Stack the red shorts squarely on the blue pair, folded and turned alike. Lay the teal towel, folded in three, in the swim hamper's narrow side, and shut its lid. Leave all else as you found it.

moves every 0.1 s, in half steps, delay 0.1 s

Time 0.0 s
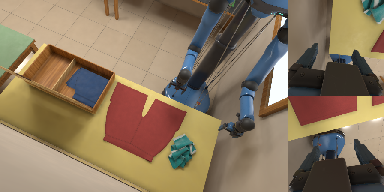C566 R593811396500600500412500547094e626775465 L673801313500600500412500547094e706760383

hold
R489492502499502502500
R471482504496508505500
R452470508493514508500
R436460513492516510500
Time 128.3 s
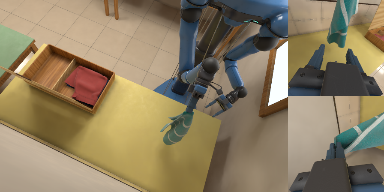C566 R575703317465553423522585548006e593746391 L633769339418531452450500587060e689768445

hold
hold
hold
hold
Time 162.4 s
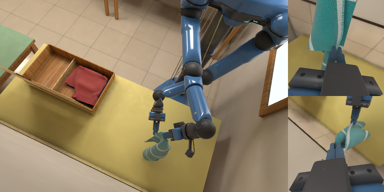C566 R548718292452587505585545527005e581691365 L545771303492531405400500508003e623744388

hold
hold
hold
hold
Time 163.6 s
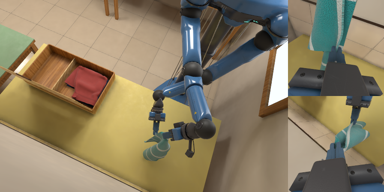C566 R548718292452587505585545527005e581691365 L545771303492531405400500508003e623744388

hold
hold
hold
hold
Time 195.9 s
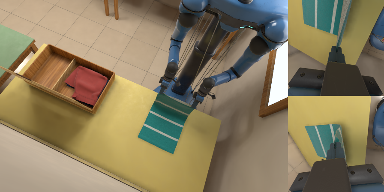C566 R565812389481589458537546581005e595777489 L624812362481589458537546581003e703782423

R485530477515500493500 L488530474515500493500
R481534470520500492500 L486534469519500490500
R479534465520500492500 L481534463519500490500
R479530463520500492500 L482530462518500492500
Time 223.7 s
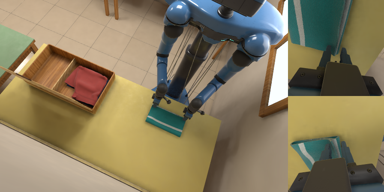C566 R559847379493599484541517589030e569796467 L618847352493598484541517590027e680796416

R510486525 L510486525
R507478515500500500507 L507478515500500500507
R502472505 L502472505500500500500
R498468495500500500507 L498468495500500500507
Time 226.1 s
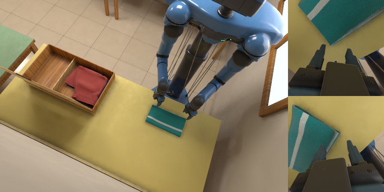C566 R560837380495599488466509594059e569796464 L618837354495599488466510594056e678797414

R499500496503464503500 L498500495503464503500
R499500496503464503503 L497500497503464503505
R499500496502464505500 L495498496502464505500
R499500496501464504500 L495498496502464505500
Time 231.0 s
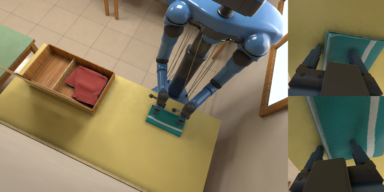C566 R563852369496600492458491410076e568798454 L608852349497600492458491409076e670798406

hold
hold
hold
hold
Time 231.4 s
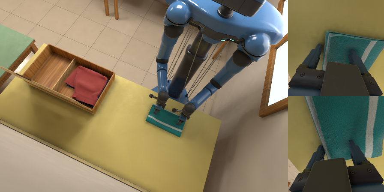C566 R563852369496600491458490410068e568798454 L608852349496600492459491409076e670798406

R501502503
hold
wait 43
R500502500503500499490 L499502502501500498490
R499502497500500500490 L498502499500500500490
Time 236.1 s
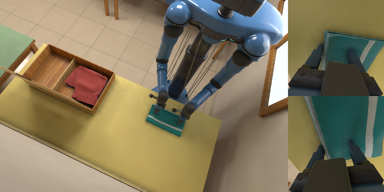C566 R563852369496600491458490410068e568798454 L608852349496600492459491409069e670798406

R498502495500500500490 L498502495499500502490
R498502495500500500490 L498502493497500501490
R496502492497500501490 L498502493498500499490
R496504492497500501494 L496502492498500499490
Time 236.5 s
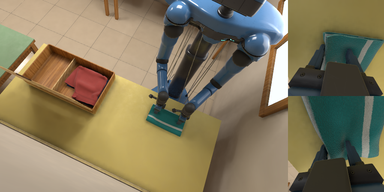C566 R563852368496599490458490410050e568798454 L608852348495599490459489410059e670798406

R496502492497500501490 L495502490497500501490
R495502492 L496502492499500502490
R494504494499500502490 L496502492499500502490
R496502492497500501490 L496502492498500499490
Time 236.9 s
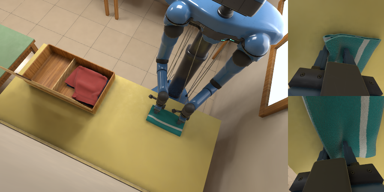C566 R562852367495599488458487410038e568798453 L607852346494599488459487410040e670798406

R496504494497500501490 L496502492498500499490
R495504492 L498504493497500501490
R496504494499500502492 L496502492497500501490
R496504492 L498502493498500499490
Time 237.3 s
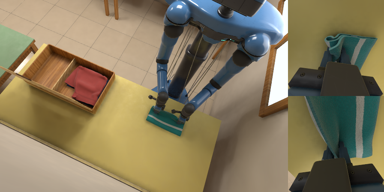C566 R561852365494599486458485410020e568798453 L606852344493599486459485410022e669798406

R496504492497500501492 L496504492497500501490
R495504492 L496504492499500502492
R496504494 L498504493500500500500
hold
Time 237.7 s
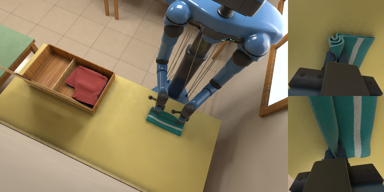C566 R560852364493599484459483411013e568798452 L605852343492598484459483410013e669798405

hold
L501504498500500500493
hold
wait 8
R499494497 L501494498
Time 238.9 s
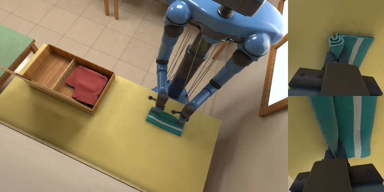C566 R560852363493599484459483411013e568798452 L605852342492598484459482411013e669798405

R497482497 L499482497
R497470497497500501500 L497470497
R498462495 L498460495498500499500
R496458492497500503500 L498456493496500501500
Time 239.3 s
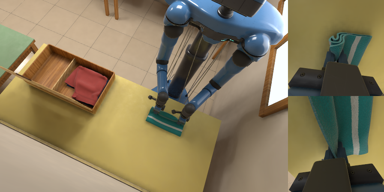C566 R560848363493598484459482411012e568798452 L605848342493598484459483410013e668798405

R495456490495500502500 L495458490495500502500
R493458489493500502500 L494460487495500502500
R494460487492500504500 L494458487493500502500
R496458488494500504500 L495458490492500504500
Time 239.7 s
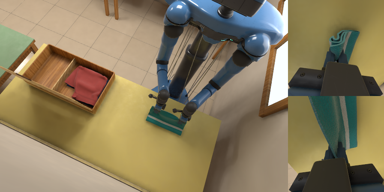C566 R559839361492598480459479411012e568798450 L604839340491598481459479411013e667798404

R495458492494500504500 L496458492494500504500
R496458494492500504500 L498458493492500504500
R498458495492500504500 L498458493492500504500
R498456495492500504500 L498456495492500504500
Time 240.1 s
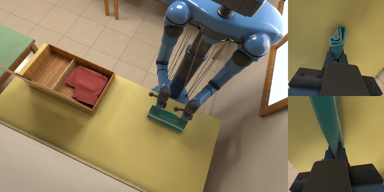C566 R558830359489596475460473413012e568798449 L603830338489596476460473412012e666798403

R496456492492500504500 L498456493493500502500
R498458495492500504500 L498458495493500502500
R499460496492500504500 L498460495492500504500
R499466497495500502500 L501466498493500502500
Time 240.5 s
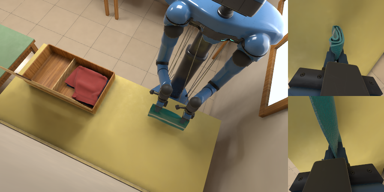C566 R557820357486594470461467414012e568798447 L603820337486595471460468414012e665798402

R498476499 L500476500496500501500
R500488500497500501500 L500488500497500501500
hold
hold
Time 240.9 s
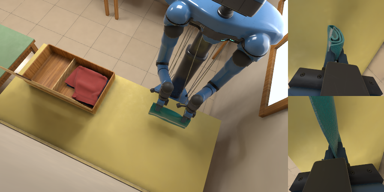C566 R557814357485594468461465415012e568798446 L603814336485593468461465415012e664798401

hold
R499498502 L500498500
R499488502e499488502 L500486500e500488500
R500470500e499470502 L500470500e502470501
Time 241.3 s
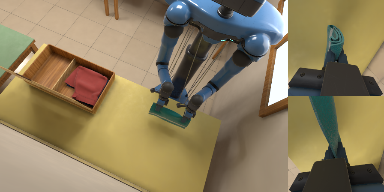C566 R557814357485593468461464415012e568798446 L603814336485593468461464415012e664798401

R500456500e500460500 L500458500e500460500
R500448500e499460496 L500450500e497460497
R500452500e499460496 L500450500e497460497
R500458500e500460500 L502456501e500460500
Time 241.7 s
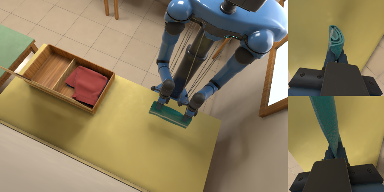C566 R557805357485593467461464415012e568790445 L602805336485593468461464415012e664790401

R500462500e499460502 L500462500e501460503
R500460500e499460502 L500462500e502460501
R499464502e501460504 L500464500e503460503
R500474500e501460509 L502474501e506460506
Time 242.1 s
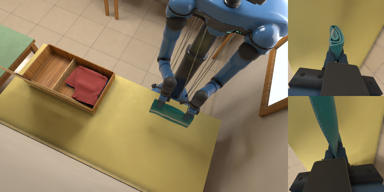C566 R557796357485593468461464415012e568781445 L602796336485593468461464415012e663781400

hold
R500498500 L500498500
hold
hold
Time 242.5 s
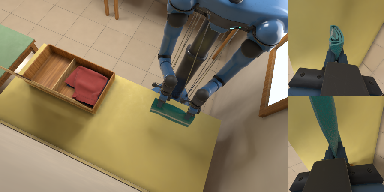C566 R557793357485593468461464415012e568776446 L603793336485593468461464415012e664776401

hold
hold
hold
hold
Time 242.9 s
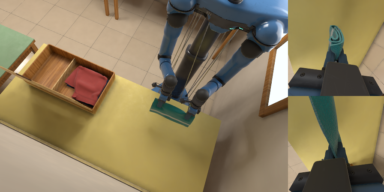C566 R557793357485593468461464415012e568776446 L602793336485593468461464415012e664776401

hold
hold
hold
hold
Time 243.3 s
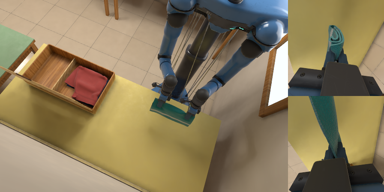C566 R557793357485593468461464415012e568776446 L603793336485593468461464415012e664776401

hold
hold
hold
hold
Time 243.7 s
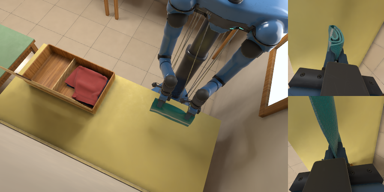C566 R557793357485593468461464415012e568776446 L602793336485593468461464415012e664776401

hold
hold
hold
B501495496
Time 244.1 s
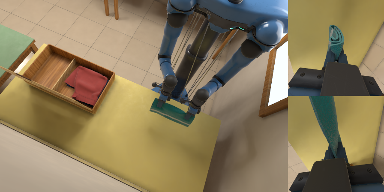C566 R557793357485593468461464415012e568776446 L602793336485593468461464415012e664776401

B502486488
B503476479
B504468472
B505460465
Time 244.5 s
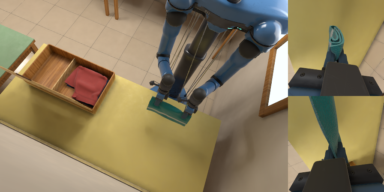C566 R550793361483593468458464416012e562776450 L595793338483593469458464417012e657776401

B505453459
B506447454
B506443451
B506441449
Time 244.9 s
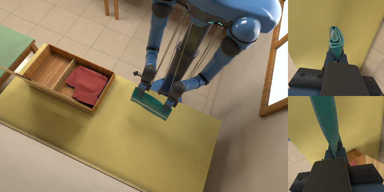C566 R520793378480593470448464422012e544776465 L561793350480593470448464422012e632776405

B506440448
B506441448
B505444450
B505448454
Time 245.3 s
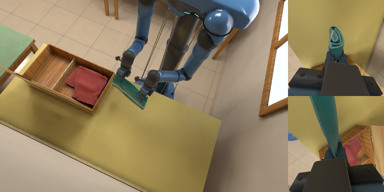C566 R485793405476593474437464431012e524776487 L522793371476593474436464432012e601776413

B505453459
B505459465
B504468471
B503477479
